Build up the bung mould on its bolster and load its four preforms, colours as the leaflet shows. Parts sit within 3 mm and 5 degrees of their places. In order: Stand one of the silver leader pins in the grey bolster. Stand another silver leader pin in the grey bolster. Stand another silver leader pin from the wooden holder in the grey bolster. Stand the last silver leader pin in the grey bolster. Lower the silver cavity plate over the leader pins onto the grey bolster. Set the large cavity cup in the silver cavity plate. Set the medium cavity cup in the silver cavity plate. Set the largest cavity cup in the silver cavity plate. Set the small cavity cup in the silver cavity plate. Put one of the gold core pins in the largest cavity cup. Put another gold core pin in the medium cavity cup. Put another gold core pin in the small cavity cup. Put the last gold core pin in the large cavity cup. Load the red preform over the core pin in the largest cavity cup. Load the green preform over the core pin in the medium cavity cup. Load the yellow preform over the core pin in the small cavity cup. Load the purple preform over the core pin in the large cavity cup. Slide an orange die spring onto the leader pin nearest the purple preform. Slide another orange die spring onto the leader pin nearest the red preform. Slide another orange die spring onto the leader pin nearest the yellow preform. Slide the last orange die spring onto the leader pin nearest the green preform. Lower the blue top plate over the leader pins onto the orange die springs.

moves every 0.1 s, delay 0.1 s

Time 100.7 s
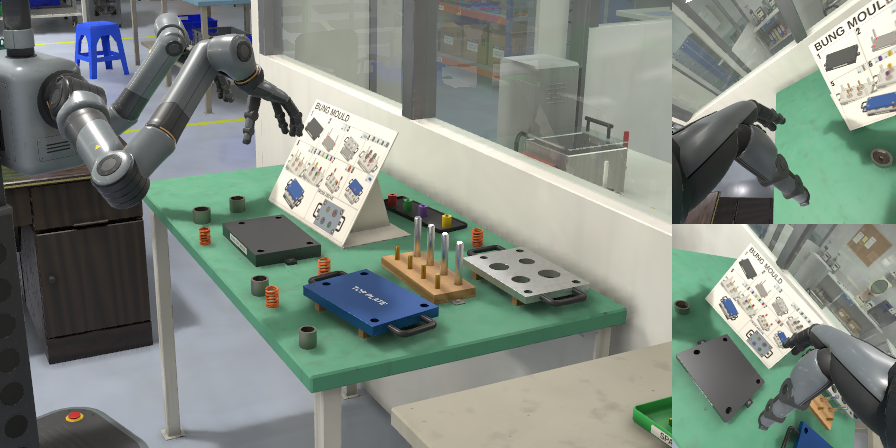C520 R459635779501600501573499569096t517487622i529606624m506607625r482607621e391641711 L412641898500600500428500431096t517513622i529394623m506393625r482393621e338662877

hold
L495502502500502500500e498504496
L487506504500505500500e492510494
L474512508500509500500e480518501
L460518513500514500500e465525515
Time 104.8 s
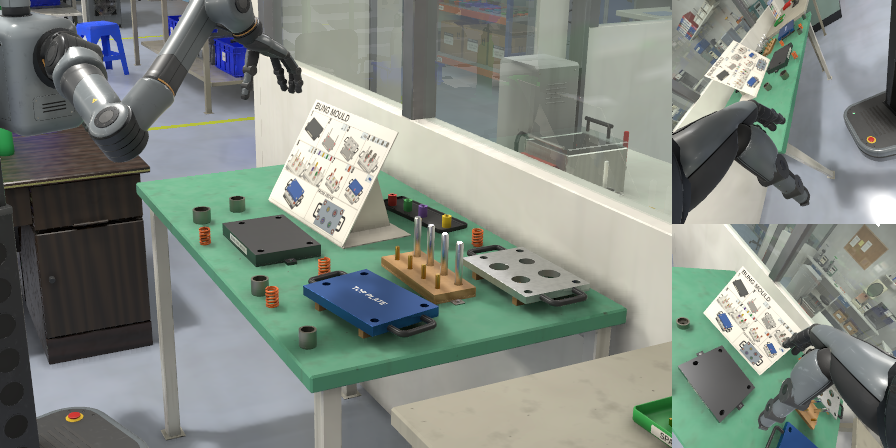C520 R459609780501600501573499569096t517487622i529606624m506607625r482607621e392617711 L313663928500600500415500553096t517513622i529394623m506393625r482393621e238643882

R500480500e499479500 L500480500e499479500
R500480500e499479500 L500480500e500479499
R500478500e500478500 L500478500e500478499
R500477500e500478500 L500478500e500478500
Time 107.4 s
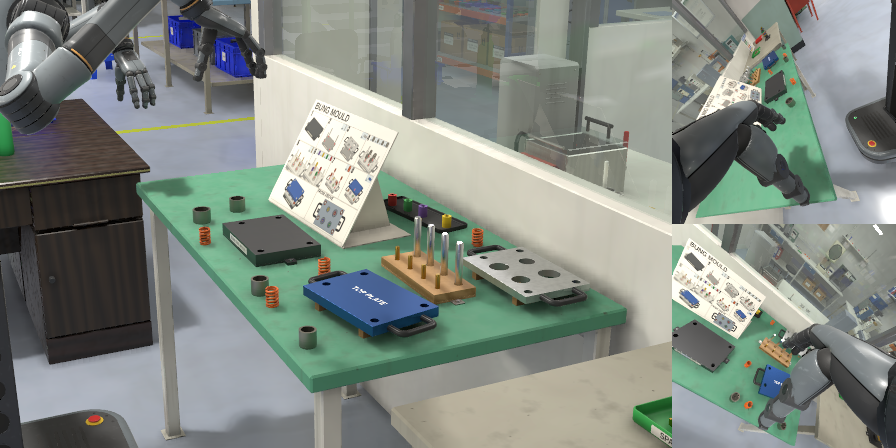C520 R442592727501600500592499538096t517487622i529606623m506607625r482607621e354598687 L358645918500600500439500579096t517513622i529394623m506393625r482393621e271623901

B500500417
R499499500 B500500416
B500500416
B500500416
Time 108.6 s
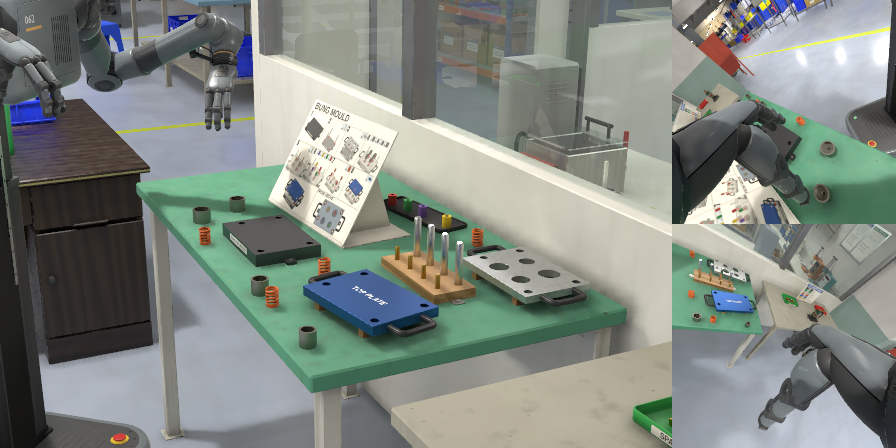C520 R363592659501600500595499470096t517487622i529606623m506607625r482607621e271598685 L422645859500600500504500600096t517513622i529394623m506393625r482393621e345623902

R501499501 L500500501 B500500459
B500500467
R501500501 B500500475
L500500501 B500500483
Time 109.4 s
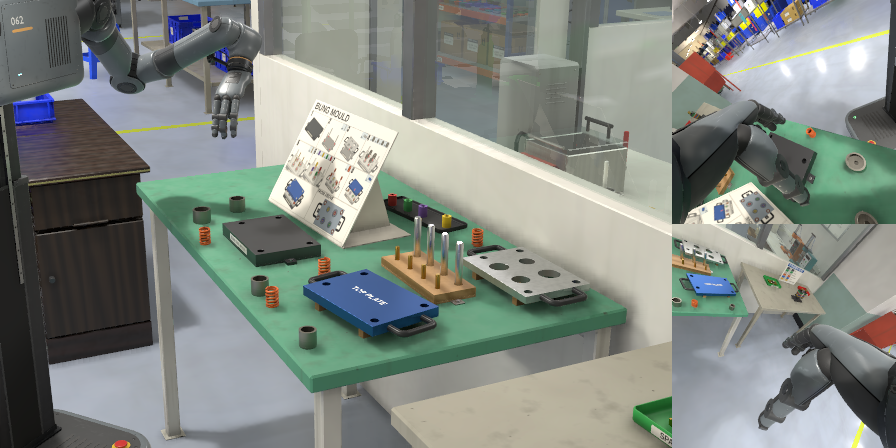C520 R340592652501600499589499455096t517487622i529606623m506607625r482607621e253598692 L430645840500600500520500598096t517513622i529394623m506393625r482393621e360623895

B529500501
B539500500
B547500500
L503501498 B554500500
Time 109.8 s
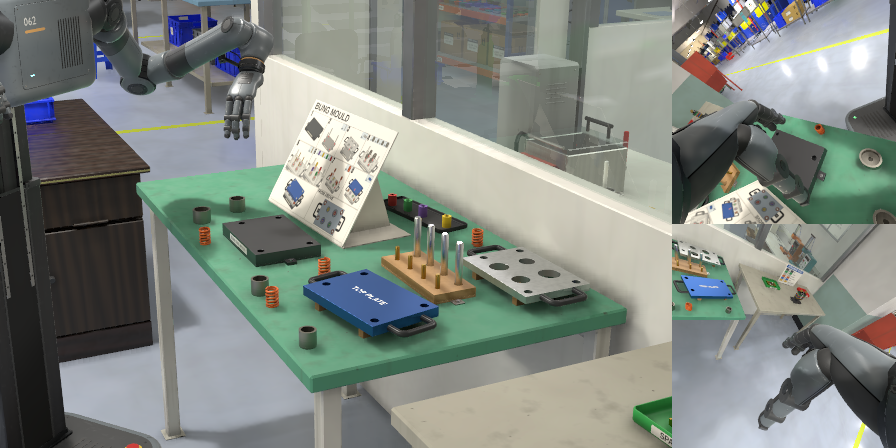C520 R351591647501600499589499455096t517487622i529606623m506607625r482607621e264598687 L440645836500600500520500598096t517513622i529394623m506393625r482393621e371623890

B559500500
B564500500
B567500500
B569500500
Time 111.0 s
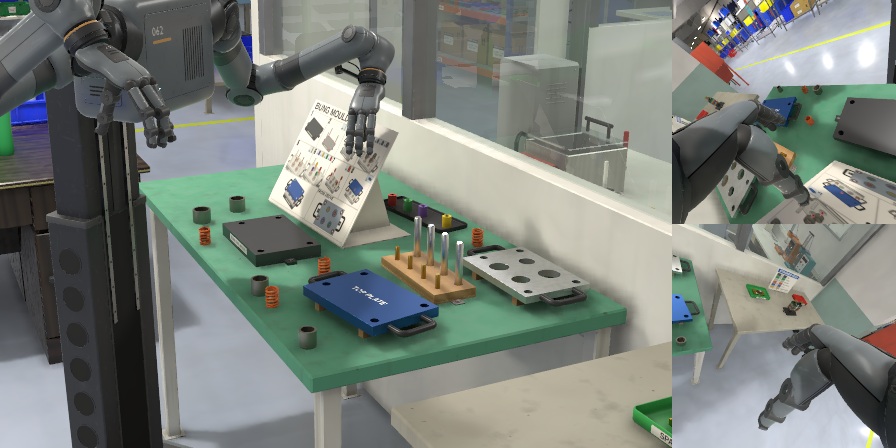C520 R423592611501600500589499455096t517487622i529606623m506607625r482607621e335598651 L512645799499600500520500598096t517513622i529394623m506393625r482393621e442623854

B524500500
B514500500
hold
B500500506
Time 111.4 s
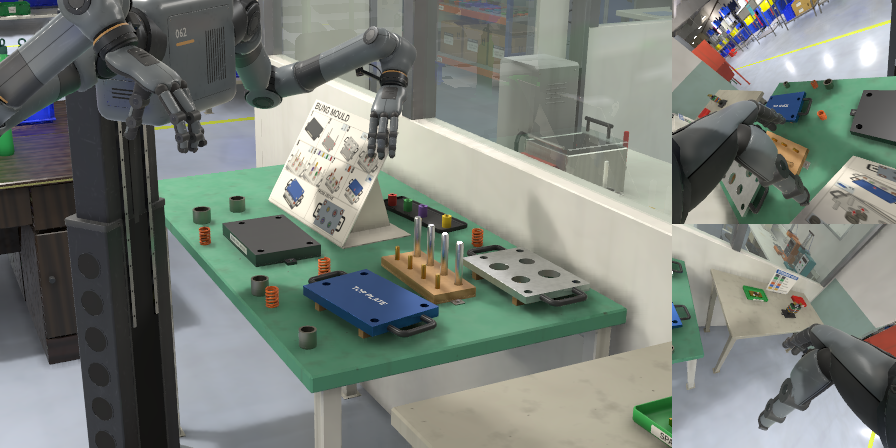C520 R433592606500600500589499455096t517487622i529606623m506607625r482607621e345597646 L522645794499600500520500598096t517513622i529394623m506393625r482393621e452623849

B499500517
B500500530
R503500500 L501501501 B500500540
B500500549
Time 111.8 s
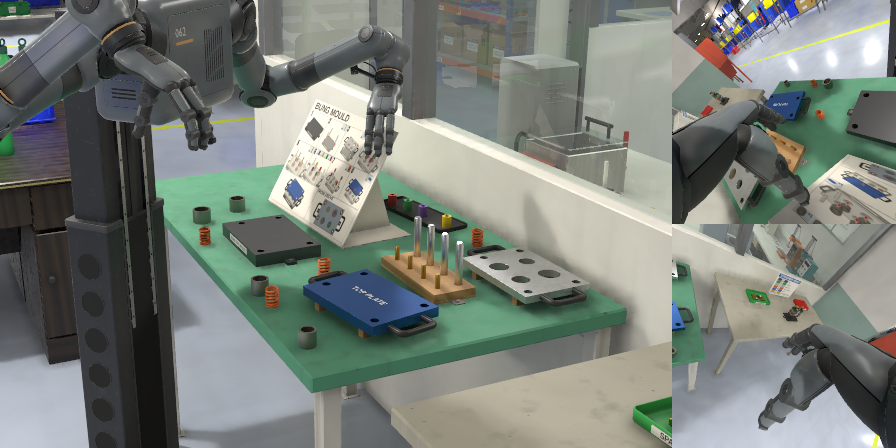C520 R438591608501600500591499459096t517487622i529606623m506607625r482607621e349598644 L519645800500600500516500599096t517513622i529394623m506393625r482393621e448623851

R502500501 B500500557
B500500564
B500500569
L499500501 B500500575
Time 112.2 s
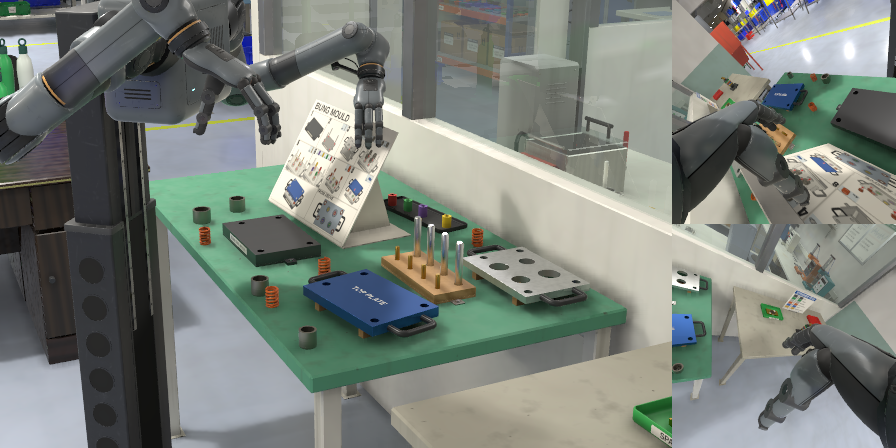C520 R463592616501600500597499475096t517487622i529606623m506607625r482607621e368597637 L511645819500600500500500600096t517513622i529394623m506393625r482393621e431623858

R501500500 L500500501 B500500579
B500500581
B500500582
B500500581
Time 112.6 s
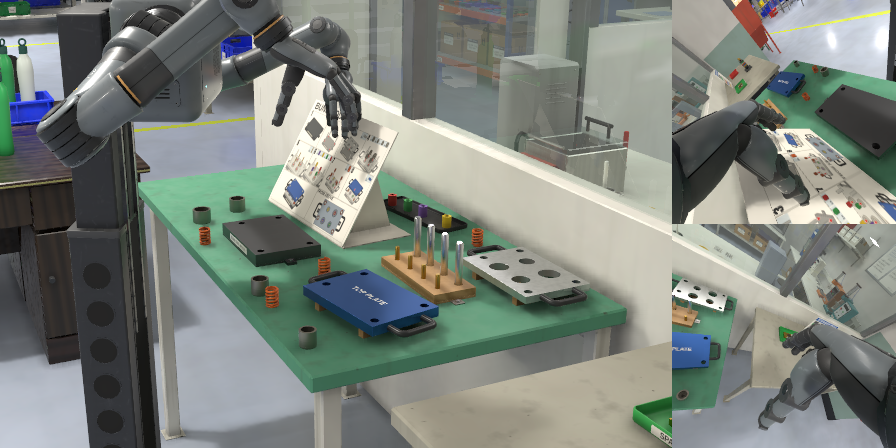C520 R493592634501600500600499497096t517487622i529606623m506607625r482607621e396597633 L493645842500600500477500597096t517513622i529394623m506393625r482393621e407623862

B500500579
B500500574
R500500500 B500500569
B500500563
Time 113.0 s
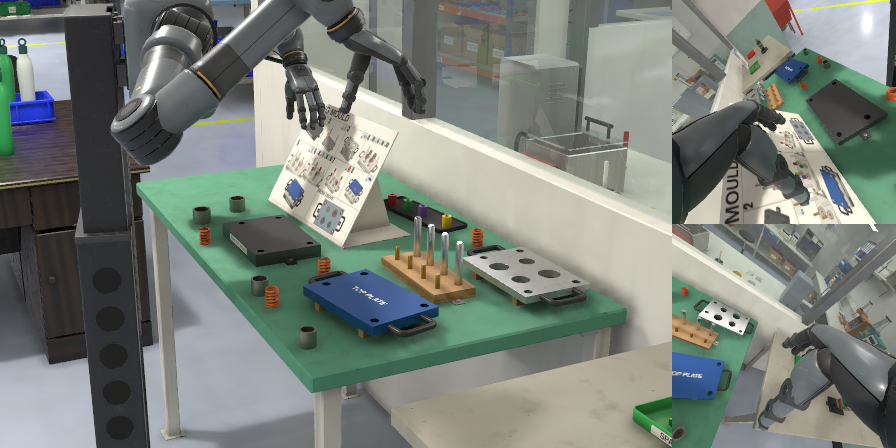C520 R518592659501600500598499521096t517487622i529606623m506607625r482607621e424597635 L470645862500600500455500589096t517513622i529394623m506393625r482393621e382623860

B500500555
R499500499 B500500546
B500500537
L501500499 B500500527
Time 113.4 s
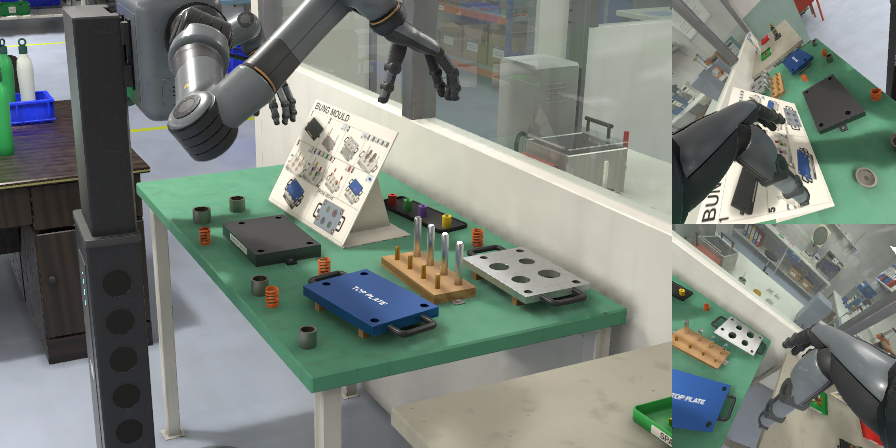C520 R533592680501600500593499537096t517487622i529606623m506607625r482607621e444597641 L451645872500600500440500580096t517513622i529394623m506393625r482393621e364623856

B500500516
R499500498
hold
R500500499
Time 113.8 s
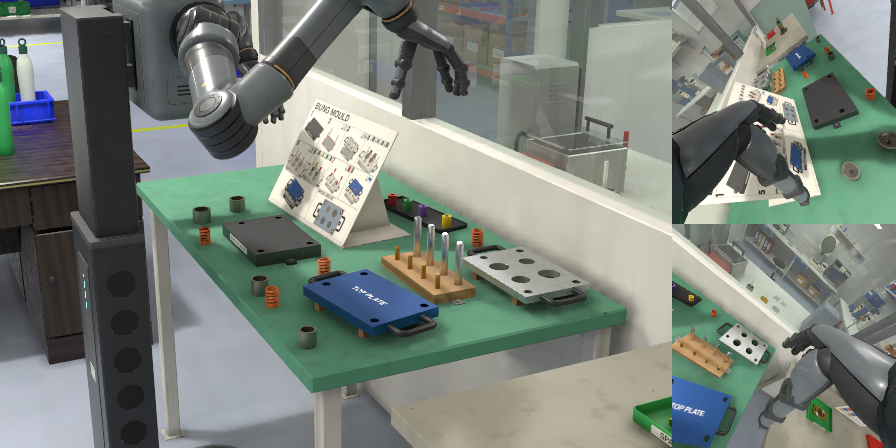C520 R536592687501600500591499542096t517487622i529606623m506607625r482607621e451598643 L444645874500600500436500577096t517513622i529394623m506393625r482393621e358623853

hold
hold
hold
hold
Rr501490501
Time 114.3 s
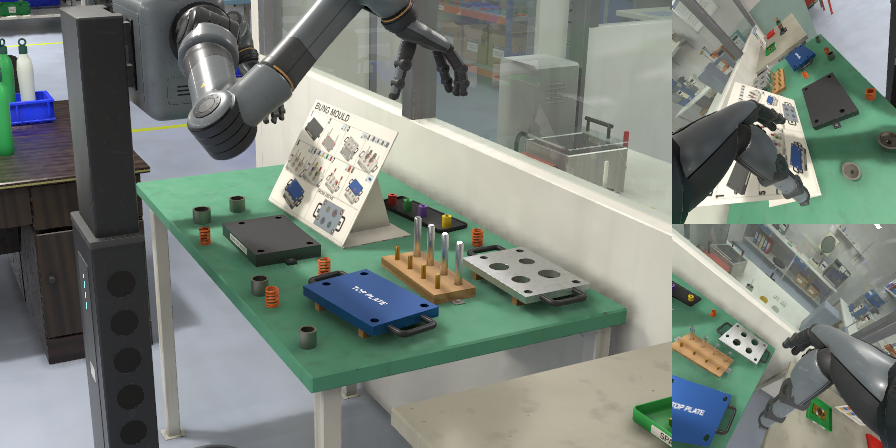C520 R536592687501600500591499542096t517487622i529606623m506607625r482607621e450598643 L445645874500600500436500577096t517513622i529394623m506393625r482393621e359623854

Rr504458495
Rr505437468
Rr504449449
Rr501477454
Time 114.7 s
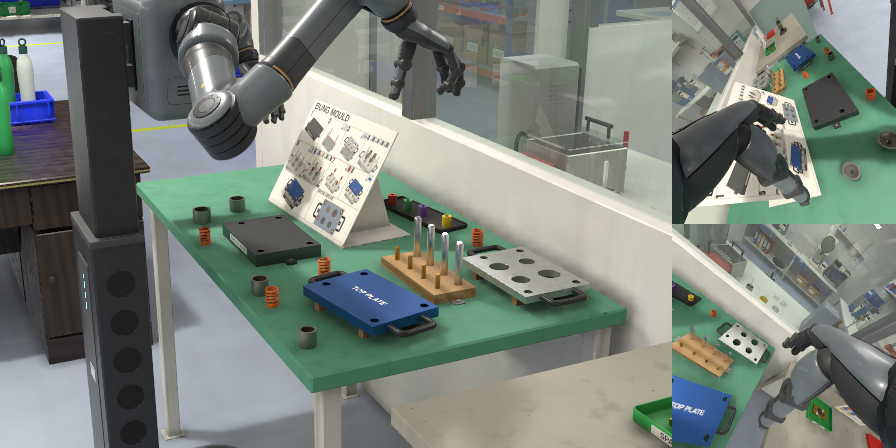C520 R536592687501600500591499542096t517487622i529606623m506607625r487551603e450598643 L445645874500600500436500577096t517513622i529394623m506393625r482393621e359623854

hold
hold
R500501500r500500497
R502507504500498500500t500506502i499494501m500494500
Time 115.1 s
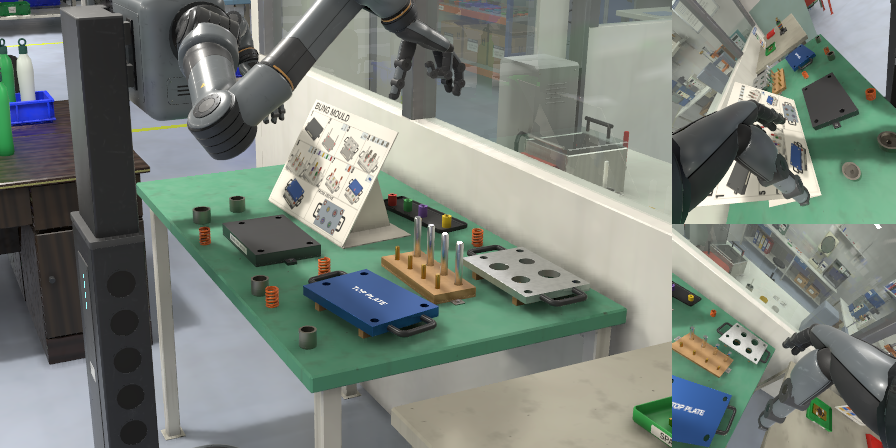C520 R536592687501600500591499542096t517487622i529606623m506607625r487540568e450598643 L445645874500600500436500577096t517513622i529394623m506393625r482393621e359623854

R505515509500495500500t500511502i499489501m500488500
R509527516500491500500t500512502i499488501m500488500
R512538521500488500500t500511500i499488500m500488500
R514543524500487500500t500509500i499488500m500488500
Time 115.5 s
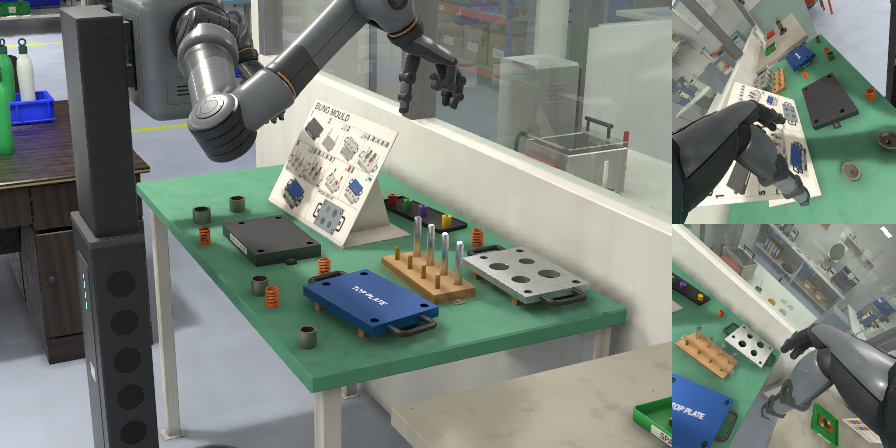C520 R539600692501600500586499551079t517499624i528594625m506595625r487540566e450599644 L444645874500600500436500577096t517513622i529394623m506393625r482393621e359623854

R514544525500487500500t500509500i499489500m500488500
R514543525500487500500t500511500i499489500m500488500
R514543525501487500500t500510500i499490500m500488500
R514543525501487499500t500509500i500495500m500495500
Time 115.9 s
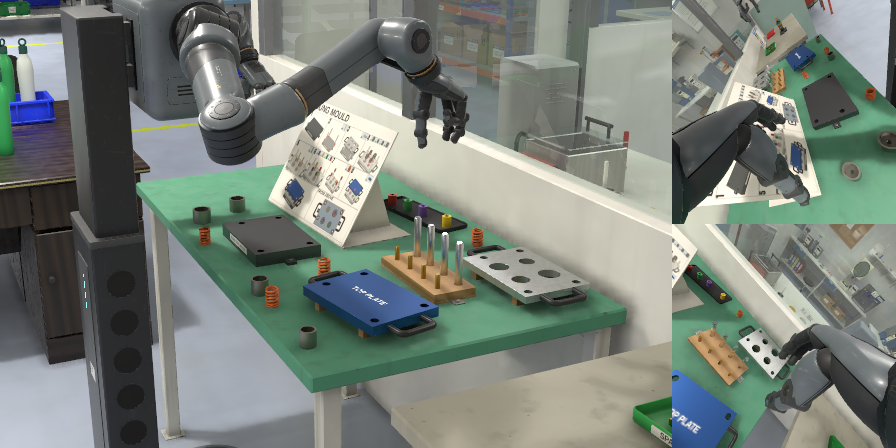C520 R545619702500600500575500566052t517511624i526579625m506580625r487540566e453600645 L445645874500600500436500577096t517513622i529394623m506393625r482393621e359623854

R514544525500487499500t500503500i500499500
R514544525500487500500t500506499i500495499m500496499
R514543525501486500500t500500499i500498500m500497500
R514543525501486499500t500502500m500499500
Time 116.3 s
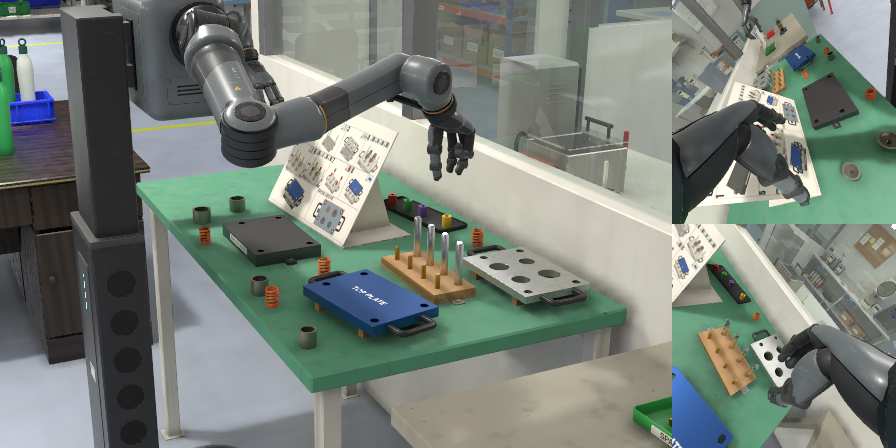C520 R551638713499600500560501580039t517518624i526573624m506574624r487540566e461602648 L445645874500600500436500577096t517513622i529394623m506393625r482393621e359623853

R514543525500487499500t501513498i500494499m500495499r500501498
R514543525500487500500t500501500i500500499m500501500r500500501
R514543524501487500500t499499500i500501500m500501500r500500501
R512541522501487499500t499495501
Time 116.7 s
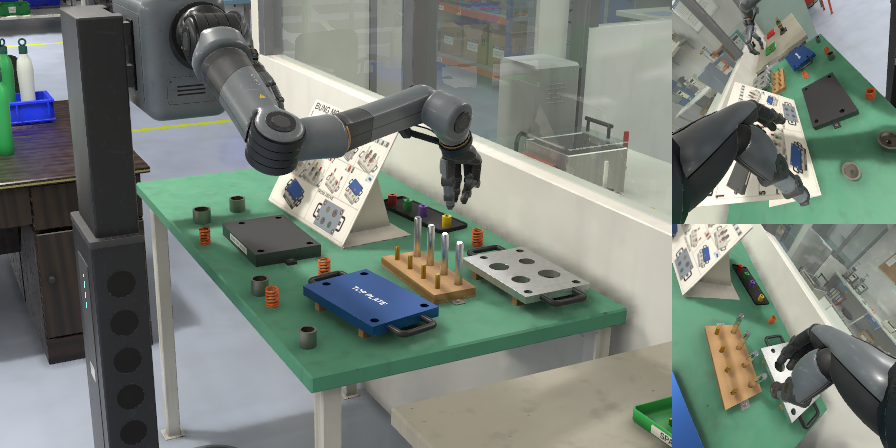C520 R557657724499600500543501590032t517523623i526571624m506572624r487540566e471608655 L445645874500600500436500577096t517513622i529394623m506393625r482393621e359623853

R510536519500488499500
R506525512500492499500
R502514504500496500500
R499506500
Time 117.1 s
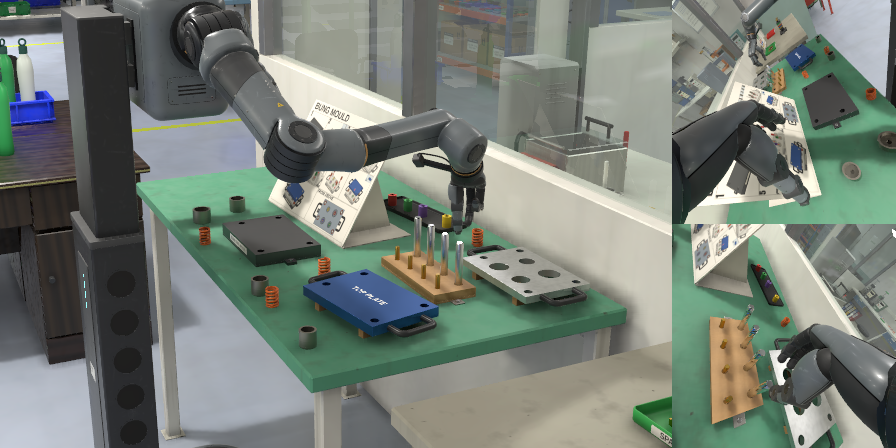C520 R561670731500600500529500596037t517520624i526573625m506574624r487540567e478614665 L445645874500600500436500577096t517513622i529394623m506393625r482393621e359623853

hold
hold
hold
R500503498500500499500t500504500i500498500m500498500
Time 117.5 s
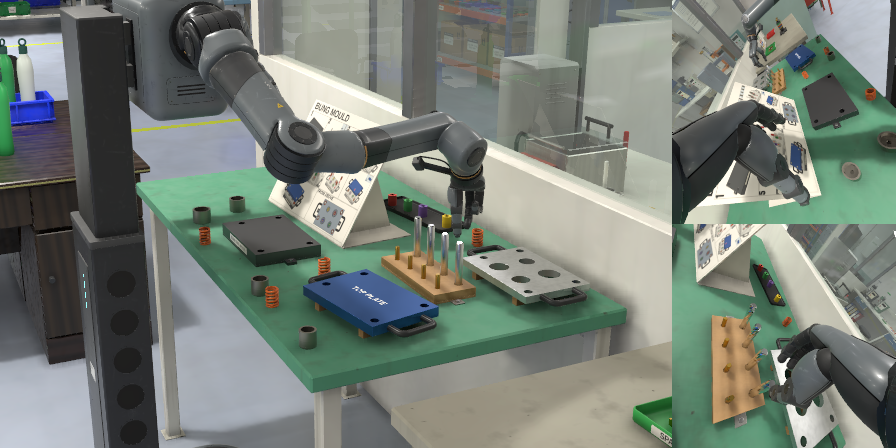C520 R560671730500600500529500596037t517520624i526573625m506574624r487540567e478615665 L444645874500600500436500577096t517513622i529394623m506393625r482393621e359623854

R500507496501500499500t500507500i500495500m500496500
R499514495m500496500
R498519495t500505500i500495500m500496500
R498522498t500504500i500495500m500496500
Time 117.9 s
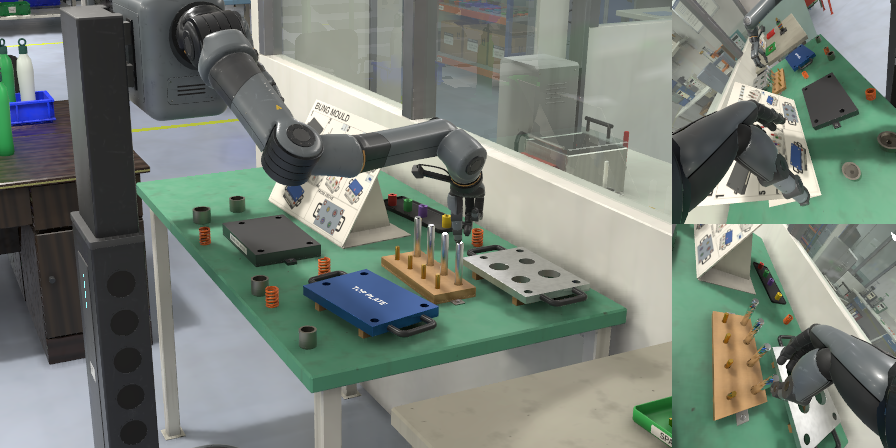C520 R560676729500600501529499596027t517526624i525569625m506570624r487540567e477616665 L445645874500600500436500577096t517513622i529394623m506393625r482393621e359623854

R500521500t500504500i500495500m500496500
R500515500t500504500i500495500m500496500
R500509500t500505500i500495500m500496500
Rt500505500i500495500m500496500
